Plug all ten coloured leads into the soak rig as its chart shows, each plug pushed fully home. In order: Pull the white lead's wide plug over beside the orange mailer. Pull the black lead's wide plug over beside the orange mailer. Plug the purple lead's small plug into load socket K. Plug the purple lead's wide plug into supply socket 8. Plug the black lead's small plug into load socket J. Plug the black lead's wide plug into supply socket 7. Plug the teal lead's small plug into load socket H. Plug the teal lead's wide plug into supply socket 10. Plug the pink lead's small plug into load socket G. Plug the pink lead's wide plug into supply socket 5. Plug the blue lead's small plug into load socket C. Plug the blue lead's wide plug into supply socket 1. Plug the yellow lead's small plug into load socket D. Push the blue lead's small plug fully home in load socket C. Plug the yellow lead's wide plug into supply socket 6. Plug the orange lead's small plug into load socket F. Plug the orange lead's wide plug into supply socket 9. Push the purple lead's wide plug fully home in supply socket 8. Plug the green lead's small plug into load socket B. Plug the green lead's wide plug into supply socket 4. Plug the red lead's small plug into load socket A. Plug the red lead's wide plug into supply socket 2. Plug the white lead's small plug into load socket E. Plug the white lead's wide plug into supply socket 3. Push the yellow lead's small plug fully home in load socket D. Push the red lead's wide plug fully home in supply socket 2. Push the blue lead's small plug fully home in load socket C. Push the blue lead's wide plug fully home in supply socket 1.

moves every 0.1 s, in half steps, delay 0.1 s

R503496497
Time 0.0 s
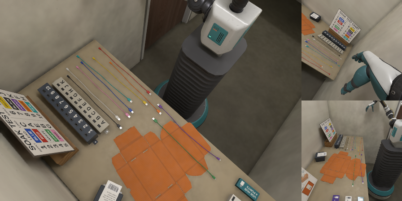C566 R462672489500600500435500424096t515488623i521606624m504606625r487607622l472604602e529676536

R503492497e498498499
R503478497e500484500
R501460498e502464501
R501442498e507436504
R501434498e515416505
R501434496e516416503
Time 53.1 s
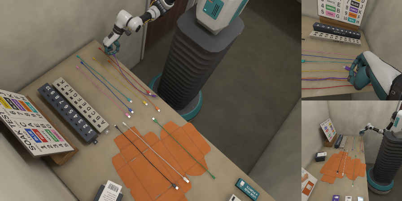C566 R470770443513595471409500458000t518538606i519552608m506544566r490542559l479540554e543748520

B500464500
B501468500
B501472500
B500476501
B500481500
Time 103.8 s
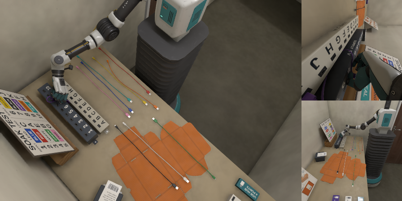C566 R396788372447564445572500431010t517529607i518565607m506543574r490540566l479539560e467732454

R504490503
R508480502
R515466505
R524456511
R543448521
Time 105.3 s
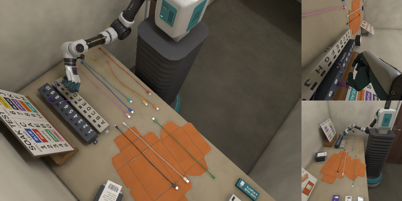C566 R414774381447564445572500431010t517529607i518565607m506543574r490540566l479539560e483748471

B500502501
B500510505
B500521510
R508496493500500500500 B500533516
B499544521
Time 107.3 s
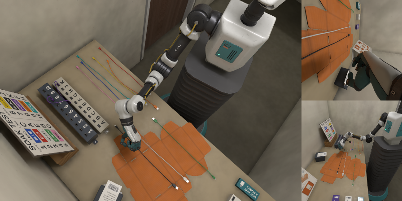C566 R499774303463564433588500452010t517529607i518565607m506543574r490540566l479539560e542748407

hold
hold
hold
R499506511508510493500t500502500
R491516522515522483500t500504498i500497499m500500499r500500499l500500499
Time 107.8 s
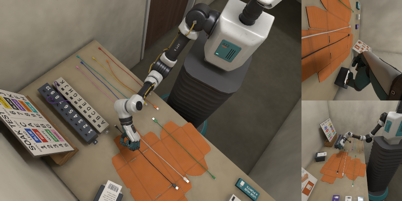C566 R499774303463564433588500452010t517529607i518565607m506543574r490540566l479539560e542748407

R488522532518530478500t500504500i500496501m500500501l500499500
R489520530518530478500t500503499i500497499m500500499l500500499
R491520531518530478500t500501501i500498501m500500501l500500501
R491518531518532478500t501501499i501497498m500500499l501500500
R491518531518534478500t500500501i500499501m500500501
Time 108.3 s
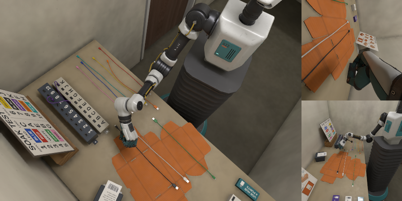C566 R496780310463579452574494433004t517534606i518561608m506543574r490540566l478539559e543749409

R492514530515534479500t500502498i500496498m500500499
R492514530514534480500t500499501i500501501m500500501
R492514530513534479500t500499500
R492514530513534479500
R493512528512536481500
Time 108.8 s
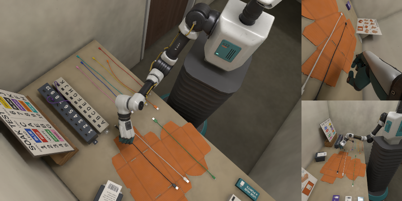C566 R493785318467590472551492415003t518534606i518560608m506543574r490540566l479539559e544750412

R493510528512536481500
R494508526511538483500
R493508528509538482500
R494508526509538482500
R491506527506538483500
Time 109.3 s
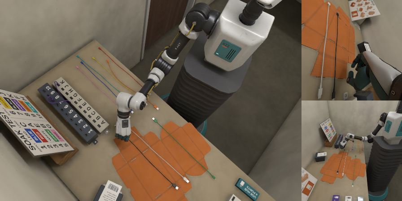C566 R492788325476596488523494403004t518533606i518561608m506543574r490540566l479539559e545751414

R492504525505538485500
R492504525505540485500
R493504523505540485500
R493504523504540487500
R491502522502540487500
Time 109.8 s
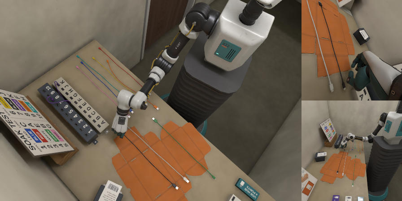C566 R490790331487599498490497401004t518533606i518561608m506543574r490540566l479539559e546751417

R491500522502540487500
R491500522502540487500
R491500522499540488500
R490500520498540490500
R490498520497542492500
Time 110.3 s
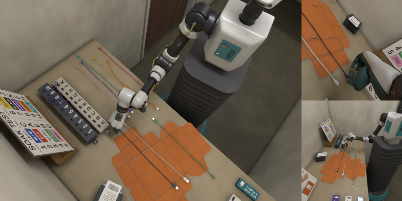C566 R487791337498600501459500409004t518533606i518561608m506543574r490540566l479539559e547752419

R490496520497542492500
R490496520496542491500
R488494519494540490500
R487496518493540492500
R487494518492542494500
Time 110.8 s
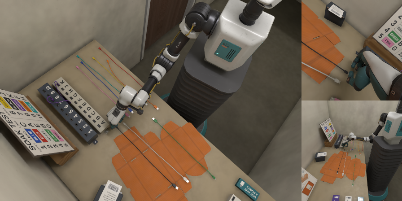C566 R485791341505600497431502427004t518533606i518561608m506543574r490540566l479539559e548753422

R488496519491542496500
R489496517491542496500
R487502516490540497500
R486512515490538497500
R491532513492528498500
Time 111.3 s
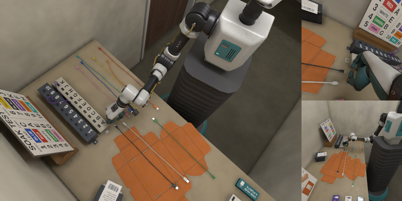C566 R481791345507599487411500454004t518533606i518561608m506543574r490540566l479539559e550753424

R496546507
R501538503498506499500
hold
hold
hold
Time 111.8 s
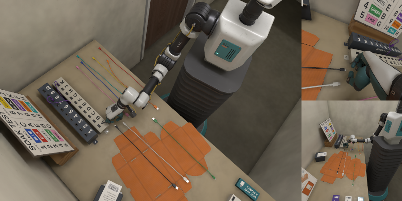C566 R480798346506598484407500463004t518533606i518561608m506543574r490540566l479539559e551754425

R513502482
R522506464
R528514454
R522520460
R516526472
R511526483
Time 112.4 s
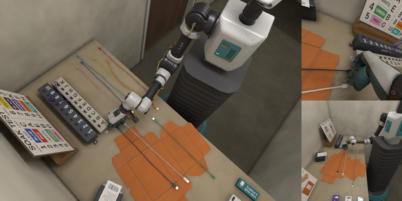C566 R484801339506599484407500463004t518533606i518561608m506543574r490540566l479539559e555754418

R505518494
R504506497
hold
hold
R502498501
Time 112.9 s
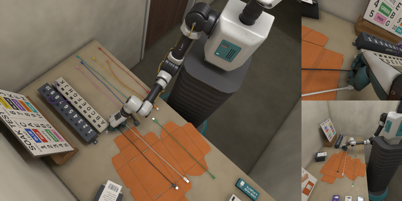C566 R485805337506599484407500463004t518533606i518561608m506543574r490540566l479539559e556754416

R502502501
R500506500
R500508500
R501508498
R503506499
R503506499
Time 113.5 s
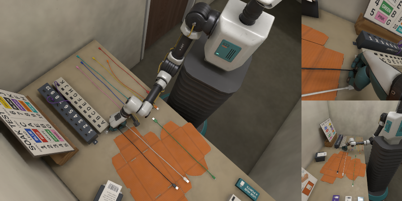C566 R485807337506599484407500463004t518533606i518561608m506543574r490540566l479539559e556754416

R502508501
R502508501
R502496501
Ri499500501
Rt499500501
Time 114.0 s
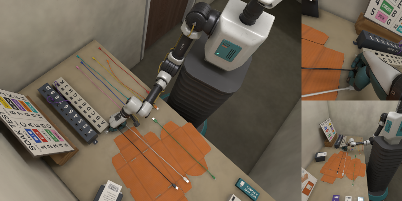C566 R485808337506598484407500463003t518533606i519560607m506543574r490540566l479539559e556754415

Rt500500501
hold
hold
R504502502500498500500
R505506503t500504500i501495500
hold
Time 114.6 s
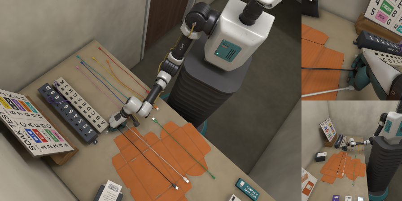C566 R485807337506598484407500463003t518534606i518560608m506543574r490540566l479539559e556754416

Ri501495500
Ri500495500
Rt499501500i500495500
Rt500502500i499500500
Rt500499500i500499500
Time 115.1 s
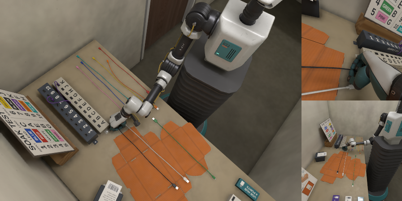C566 R485808337506598484407500462000t518537606i519554608m506543574r490540566l479539559e556754416

Rt500502499i501497499m500500499r500500499l500500499
Rt500504498i501494498m500500497r500500497l500500497
Rt500505498i501494497
Ri501494497m500500497r500500497
R504500500m500500497r500500497l501501498
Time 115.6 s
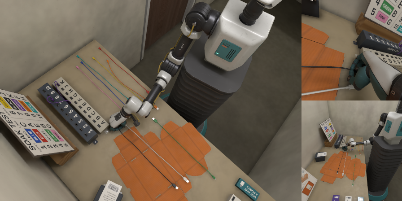C566 R485808337506598484407500462000t518537605i519552607m507543572r490540563l479539557e556754416

R503494499t500505498m500500497l501501498
R503486499m500500497r500500497l501501498
R503476499m500500497r500501497l500500498
R503470499t500506497i501494497m500500497l500500498
R502468501m500500497r500501498l500500498
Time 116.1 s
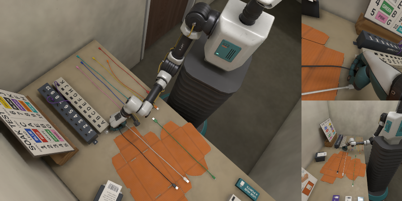C566 R485806337507598484407500462000t518538606i520552607m507543568r490540559l479540554e556754416

R502478501m500500497r500501498l500501498
Rm500501498
Rm500501498r499501499
Rm500501499r499501499l500501499
Rm500501499
Rr500501499
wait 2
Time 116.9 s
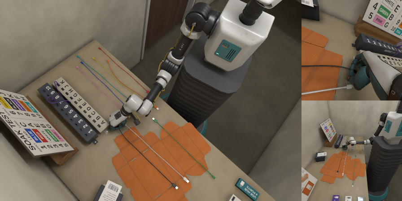C566 R485802338507598484407500462000t519538606i520552608m507545563r490542556l478542551e556754417

Rr500501500
R501496498
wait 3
R480498521
R459500546500504500500
R442500567500514500500
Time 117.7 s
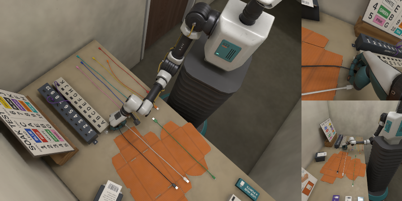C566 R484802338507598484407500462000t519538606i520552608m507545563r490543556l478542551e556754417

R443498570501524498500
R449500566505534498500t500507497i500495497
R451510565504542496500t499508498i499499498m500500501l500500501
R468504538500544496500m500499502r500499502l501499502
R479500528501544498500m500499503
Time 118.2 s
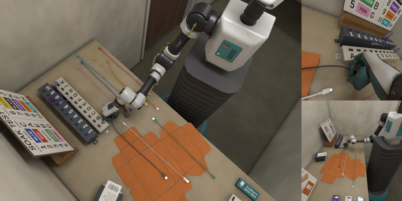C566 R472803352504599484402501481000t519537606i520551608m507545563r490543556l478542551e548753426

R490498520501544498500t500505498r500499502
R494498517501544498500l500500501
R494500517501544498500
R493502519501544498500
R495502515501544498500
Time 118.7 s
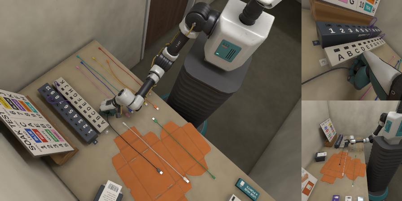C566 R468803358500598483401503516000t518538607i519552608m507544566r490542558l478541553e547752422

R497500514503544499500m500500501r500500501
R501498512502544501500
R504498511502544501500l501500501
R505498512502542501500
R504498509502542501500
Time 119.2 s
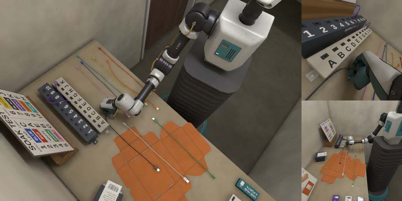C566 R467804361495599484413504549000t518538607i519552608m507544566r490542559l478541553e547751416

R506498510500542500500
R507498508499544502500
R509498509499544502500
R511500505501544503500
R511500505502542501500
